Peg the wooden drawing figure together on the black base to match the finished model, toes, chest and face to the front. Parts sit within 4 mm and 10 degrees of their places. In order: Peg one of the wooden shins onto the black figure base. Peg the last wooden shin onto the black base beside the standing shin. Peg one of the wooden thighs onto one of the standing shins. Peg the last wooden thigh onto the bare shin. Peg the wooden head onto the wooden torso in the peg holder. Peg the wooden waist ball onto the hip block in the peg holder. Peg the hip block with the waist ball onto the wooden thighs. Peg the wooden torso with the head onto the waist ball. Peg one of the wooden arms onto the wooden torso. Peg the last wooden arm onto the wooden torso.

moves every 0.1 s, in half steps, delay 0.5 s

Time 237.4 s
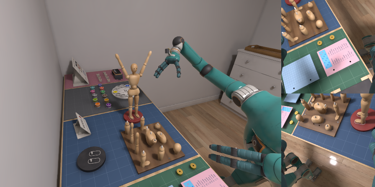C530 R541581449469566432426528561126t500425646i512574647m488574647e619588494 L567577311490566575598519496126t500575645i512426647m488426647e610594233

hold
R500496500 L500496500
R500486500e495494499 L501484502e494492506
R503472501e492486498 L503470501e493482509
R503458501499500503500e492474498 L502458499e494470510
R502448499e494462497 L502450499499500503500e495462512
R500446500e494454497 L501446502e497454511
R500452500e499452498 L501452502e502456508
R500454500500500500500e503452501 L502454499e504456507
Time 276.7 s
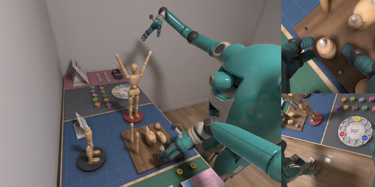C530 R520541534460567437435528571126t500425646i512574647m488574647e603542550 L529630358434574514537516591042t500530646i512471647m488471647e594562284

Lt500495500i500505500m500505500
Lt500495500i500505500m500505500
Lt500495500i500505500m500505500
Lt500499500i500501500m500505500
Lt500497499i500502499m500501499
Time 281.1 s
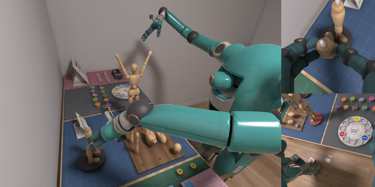C530 R520541534460567437435528571126t500425646i512574647m488574647e603542550 L467602347439574530559517579023t500520646i512480647m488480647e571547302

L465502519
L477508511
L489512504
L497514499
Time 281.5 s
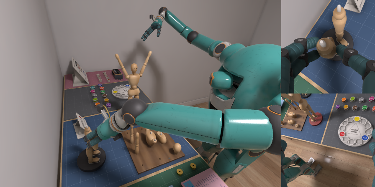C530 R520541534460567437435528571126t500425646i512574647m488574647e603542550 L461602349440574530559517579023t500520646i512480647m488480647e566550309

L500514500
L500516500
L500514500
L500512500
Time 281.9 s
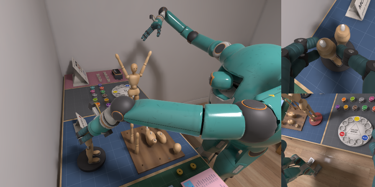C530 R520542534460567437435528571126t500425646i512574647m488574647e603542550 L455603353440574530559517579023t500520646i512480647m488480647e562552315

L500510500
hold
L500502500
hold
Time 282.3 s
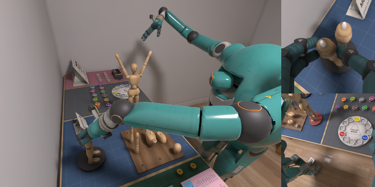C530 R520541534460567437435528571126t500425646i512574647m488574647e603542550 L454606353439574530559517579023t500520646i512480647m488480647e562554316

hold
L500500500t500499500i500501500
L500498500t500501500i500501500m500501500
L500496500t500502500i500498500m500498500
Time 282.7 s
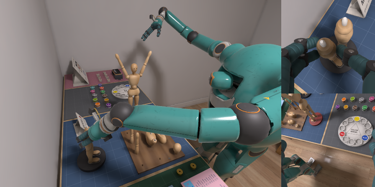C530 R520541534460567437435528571126t500425646i512574647m488574647e603542550 L454608353439574530559517579023t500520646i512480647m488480647e562554316

L502494499t500503500i500497500m500497500
L505486497t500504500i500495500m500495500
L512476493t500509500i500491500m500491500
L520464491t500510500i500490500m500490500e515468470
L529458490500498500500i500493500
L540464497502492499500
L553476504502486499500
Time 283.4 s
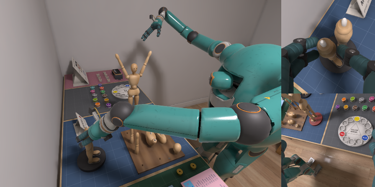C530 R520542534460567437435528571126t500425646i512574647m488574647e603542550 L455606352439574530559517579029t500524646i512477647m488477647e562553315

L569494511503478498500
L582504517506472499500
L590508523506466499500
L593510524505464497500
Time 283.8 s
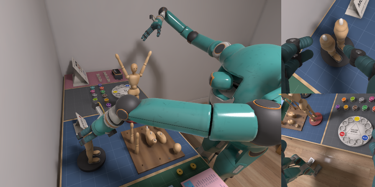C530 R520541534460567437435528571126t500425646i512574647m488574647e603542550 L461598351439574528557517580048t500533646i512468647m488468647e567546307

L591508525506464499500
L590508523506464499500
L589508522508464498500
L590506523508464498500
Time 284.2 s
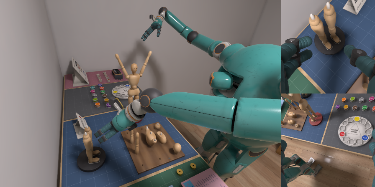C530 R520541534460567437435528571126t500425646i512574647m488574647e603542550 L478599353435574518541514590049t500533646i512468647m488467647e575539299

L590508523506464499500e491504508
L590510523506464499500e483504515
L590510523505464497500
L592508522505464497500
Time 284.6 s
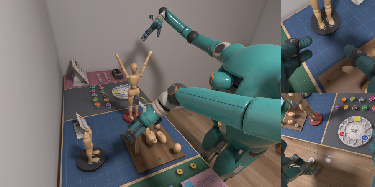C530 R520541534460567437435528571126t500425646i512574647m488574647e603542550 L498600358433574504516509598049t500534646i512468647m488467647e578539295

L592512522505464497500
L593520524505464497500
L590536523505466497500e459536552
L584550520505472497500e458526559
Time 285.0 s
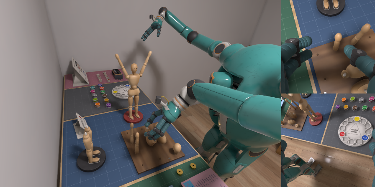C530 R520541534460567437435528571126t500425646i512574647m488574647e603542550 L518602362435575489489505599049t500534646i512468647m488467647e575541298

L567562516503480498500e462516557
L549568513502486499500e467516554
L530554508502492499500e476506542
L518538503502496499500e485500530
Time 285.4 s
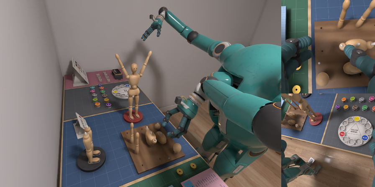C530 R520542534460567437435528571126t500425646i512574647m488574647e603542550 L538607366440577476465501594049t500534646i512468647m488467647e567547306

L508520502e493498516
hold
hold
hold
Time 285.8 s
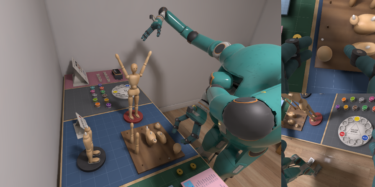C530 R520541534460567437435528571126t500425646i512574647m488574647e603542550 L549619368444577471455500589049t500534646i512468647m488467647e560550317

L498510497e498498501
L494520494e498496504
L491532493e497498506
L491538493500500500500e499508505
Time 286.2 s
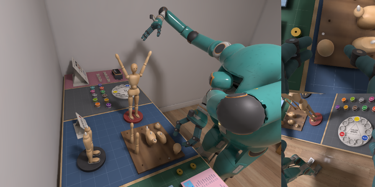C530 R520541534460567437435528571126t500425646i512574647m488574647e603542550 L550622369444577471454500589049t500534646i512468647m488467647e560550319

L494536494
L498530497
L499516498
hold
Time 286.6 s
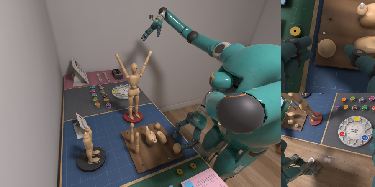C530 R520541534460567437435528571126t500425646i512574647m488574647e603542550 L549626368444578471454500589049t500534646i512468647m488467647e559550320

hold
hold
hold
hold
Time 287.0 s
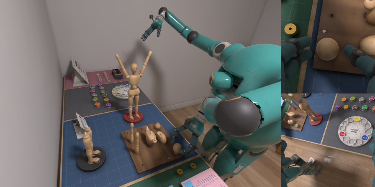C530 R520542534460567437435528571126t500425646i512574647m488574647e603542550 L548632367444578471454500589049t500534646i512468647m488467647e559553320

L500498500
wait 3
Lt500494500i500505500m500505500
hold
Lt500494500i500505500m500505500
Lt500494500i500505500m500506500
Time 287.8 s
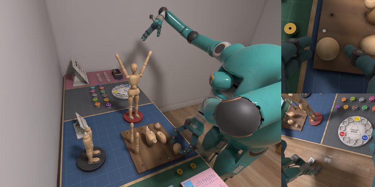C530 R520541534460567437435528571126t500425646i512574647m488574647e603542550 L548632367444578471454500589049t500534646i512468647m488467647e559553320

Lt500493500i500505500m500506500
Lt500494500i500505500m500506500
Lt500493500i500505500m500506500
Lt500497499i500501500m500502500
Lt500496498i500502499m500502499
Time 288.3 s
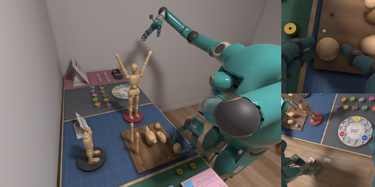C530 R520541534460567437435528571126t500425646i512574647m488574647e603542550 L548632367444578471454500589036t500527646i512473647m488473647e559553320

hold
L500494500
L500480500t500497499m500503499
L495466503
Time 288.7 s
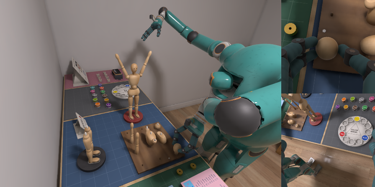C530 R520541534460567437435528571126t500425646i512574647m488574647e603542550 L548632367444578471454500589029t500523647i512476647m488476648e559553320

L487458510
L473454521
L456450535
L445450544
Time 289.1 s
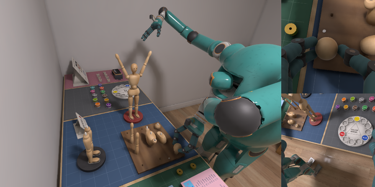C530 R520541534460567437435528571126t500425646i512574647m488574647e603542550 L548630367444578471454500589029t500522646i512476647m488476647e559552320

L441450546e488458535
L449456539e490464531
L462466530
L478480518
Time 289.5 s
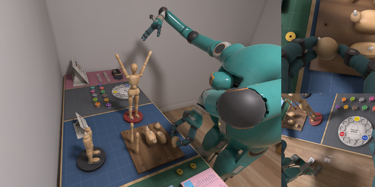C530 R520541534460567437435528571126t500425646i512574647m488574647e603542550 L543620371444578471454500589029t500522646i512476647m488476647e558544322

L492492507498500501500
hold
hold
hold
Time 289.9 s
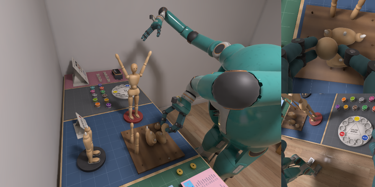C530 R520542534460567437435528571126t500425646i512574647m488574647e603542550 L532611380444578471454500589029t500522646i512476647m488476647e557537328

L488502500
L475502501
L463502503
L455504503501500497500
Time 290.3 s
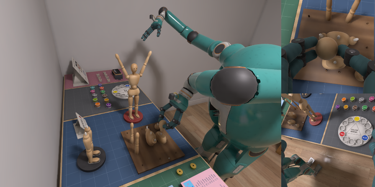C530 R520541534460567437435528571126t500425646i512574647m488574647e603542550 L531610381444577470454501589029t500522646i512476647m488476647e556537329

L458506504
L464506502
L480508502
L491514501
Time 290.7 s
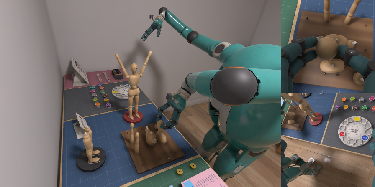C530 R520541534460567437435528571126t500425646i512574647m488574647e603542550 L526610381444577470454501589029t500522646i512476647m488476647e556537329

L497516499
L500514500
L500512500
L500512500
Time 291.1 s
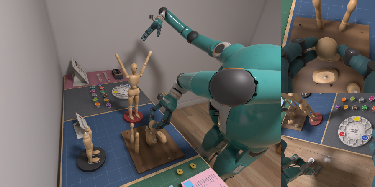C530 R520541534460567437435528571126t500425646i512574647m488574647e603542550 L519612382445578470453501589029t500522646i512476647m488476647e556538330

L500512500
L500510500
hold
hold
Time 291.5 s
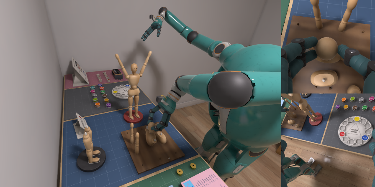C530 R520541534460567437435528571126t500425646i512574647m488574647e603542550 L519615382445578470454501589029t500522646i512476647m488476647e555540330

hold
Lt500499500i500501500m500501500
L500498500t500499500i500501500m500501500
L500496500t500501500i500498500m500498500
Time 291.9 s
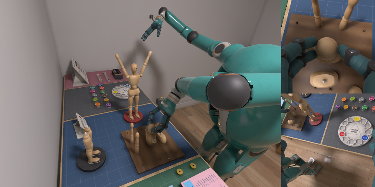C530 R520541534460567437435528571126t500425646i512574647m488574647e603542550 L519617382445578470454501589029t500522646i512476647m488476647e555541330

L501494502t500503500i500497500m500497500
L506488503t500504500i500495500m500496500
L513478506t500509500i500492500m500492500
L519470509t500508500i500494500m500494500
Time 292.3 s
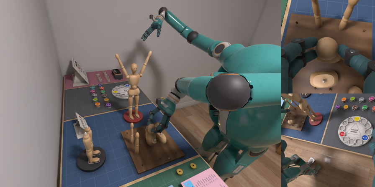C530 R520541534460567437435528571126t500425646i512574647m488574647e603542550 L519617382445578470454501589030t500523646i512476647m488476647e555541330

L523470512
L531486517500504500500
L535506524499510498500
L531524537496518498500e491508536
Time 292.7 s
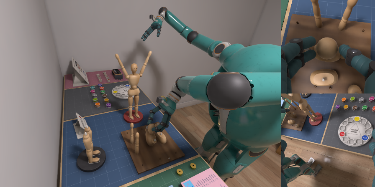C530 R520541534460567437435528571126t500425646i512574647m488574647e603542550 L520614382445578470454501589039t500528646i512471647m488471647e555540330

L528536551494524497500
L521544560491530496500
L515550561491534496500
L513546557492532498500
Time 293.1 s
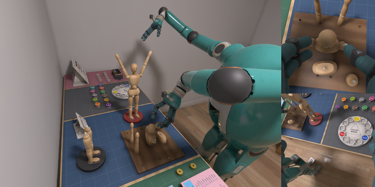C530 R520541534460567437435528571126t500425646i512574647m488574647e603542550 L526611386444578472457501590049t500533646i512468647m488467647e555538332

L512540551494528497500
L508532542496524498500
L505522527497516499500
L504512514497508499500
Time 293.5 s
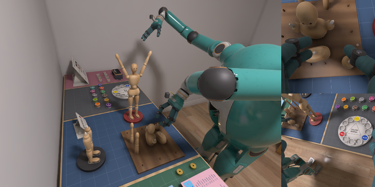C530 R520542534460567437435528571126t500425646i512574647m488574647e603542550 L531620398441578480477508597049t500533646i512468647m488467647e552543343

hold
hold
L496510500
L493522500
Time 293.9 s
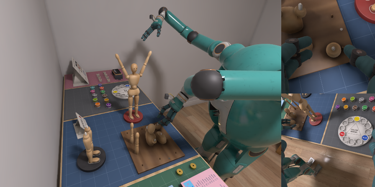C530 R520541534460567437435528571126t500425646i512574647m488574647e603542550 L533627407439578487494512599049t500533646i512468647m488467647e552547350

L491534501
L489540502
L493538500
L497526499
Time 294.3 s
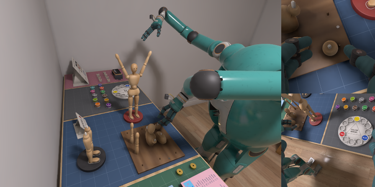C530 R520541534460567437435528571126t500425646i512574647m488574647e603542550 L533628408439578487495513599049t500533646i512468647m488467647e551548351

L500514500
hold
hold
hold
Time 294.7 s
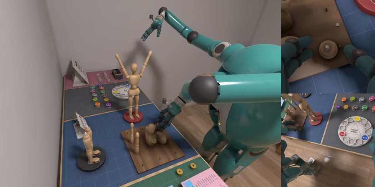C530 R520542534460567437435528571126t500425646i512574647m488574647e603542550 L531636408439578487495513599049t500533646i512468647m488467647e552553352

Lt500494500i500506500m500506500
hold
Lt500494500m500506500
Lt500494499i500506499m500506499
Lt500494500i500506500m500506500
Lt500494500m500506500
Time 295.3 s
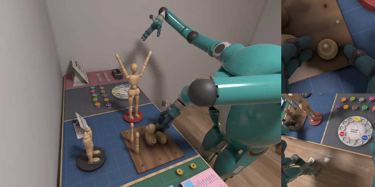C530 R520541534460567437435528571126t500425646i512574647m488574647e603542550 L531638408439578487495513599048t500533646i512468647m488467647e552554352

Lt500495500i500505500m500505500
Lt500499500i500505500m500501500
Li500505500
Lt500498499i500501500m500502499
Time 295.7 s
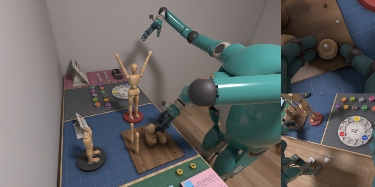C530 R520541534460567437435528571126t500425646i512574647m488574647e603542550 L531638408439578487495513599033t500525646i512475647m488475647e552554352

Lt500495499m500504499
Lm500503499
L500494500t500496499i500501499
L500482500i500502499
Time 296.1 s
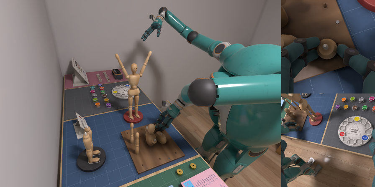C530 R520541534460567437435528571126t500425646i512574647m488574647e603542550 L531638408439578487495513599026t500522646i512480647m488478647e552554352

L502470496500498500500
L507464489500494500500
L512464477500488500500
L521468464500480500500
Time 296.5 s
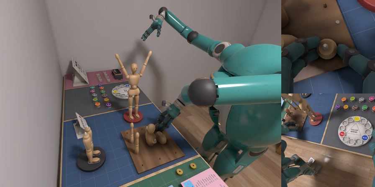C530 R520541534460567437435528571126t500425646i512574647m488574647e603542550 L531638408439578487495513599025t500521646i512480647m488478647e552554352

L526472454500472500500e502482483
L531472449500470500500
L527474452498472501500
L521482464497480499500
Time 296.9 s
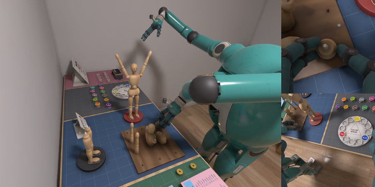C530 R520541534460567437435528571126t500425646i512574647m488574647e603542550 L532631406439578485492512599025t500521646i512480647m488478647e552550350

L513488478499486498500
hold
hold
L500500500
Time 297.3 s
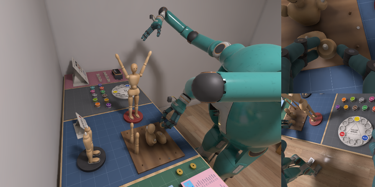C530 R520541534460567437435528571126t500425646i512574647m488574647e603542550 L538625396443578474473512596025t500521646i512480647m488478647e552547346

hold
L494500497
L483502491
L472504484
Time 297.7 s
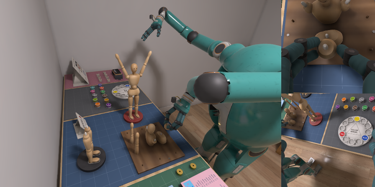C530 R520541534460567437435528571126t500425646i512574647m488574647e603542550 L540623392446578469465513593025t500521646i512480647m488478647e552546344

L467504480502500499500
L471506482
L482512490
L494516497
L498516501
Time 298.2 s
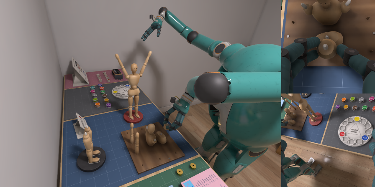C530 R520541534460567437435528571126t500425646i512574647m488574647e603542550 L538623391446578469465513593025t500521646i512480647m488478647e553546342

L500514500
L500514500
L500512500
L500512500
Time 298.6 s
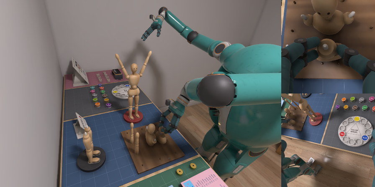C530 R520541534460567437435528571126t500425646i512574647m488574647e603542550 L533625388446579469465513593025t500521646i512480647m488478647e553546339

L500508500
hold
hold
Lt500499500i500501500m500501500
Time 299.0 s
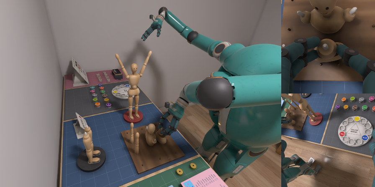C530 R520541534460567437435528571126t500425646i512574647m488574647e603542550 L533628388446579469465513593025t500521646i512480647m488478647e553548339

Lt500500501i500501500m500501500
Lt500502500i500498500m500498500
Lt500503500i500497500m500497500
Lt500504499i500495500m500496500
Lt500508500i500492500m500492500
Lt500515500i500485500m500485500
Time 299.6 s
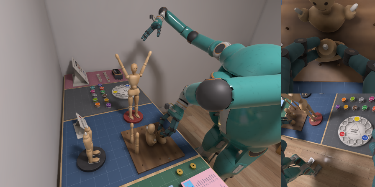C530 R520541534460567437435528571126t500425646i512574647m488574647e603542550 L533629388446579469465513593026t500522646i512480647m488478647e553549340

Lt500521500i500479500m500479500
Lt500520499i500480499m500481499
Li500486499m500488499
hold
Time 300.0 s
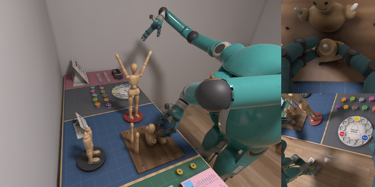C530 R520542534460567437435528571126t500425646i512574647m488574647e603542550 L533629388446579469465513593033t500525646i512476647m488474647e553549340

Li500497500
hold
hold
L500502500500498500500
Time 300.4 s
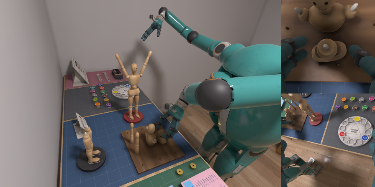C530 R520541534460567437435528571126t500425646i512574647m488574647e603542550 L533629388446579469465512593075t500547646i512455647m488454647e553549340

L500504500500494500500
L500508500502490499500
L500514500503484501500
L500522500503478501500
L500528500503478501500
